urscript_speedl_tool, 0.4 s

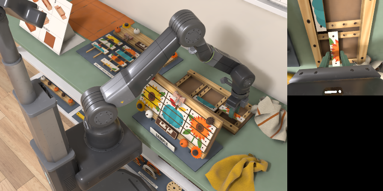R 389 1187 992, 1 100 -1, 70 0 72, 34. Base. Camera 1229, -1 73 68, 100 2 0

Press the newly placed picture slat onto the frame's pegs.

speedl(in_tool([0.002, 0.001, -0.015, -0.02, 0.01, 0.00]), a=5)
rq_move(223)
set_base([0.000, 0.000, 0.000])
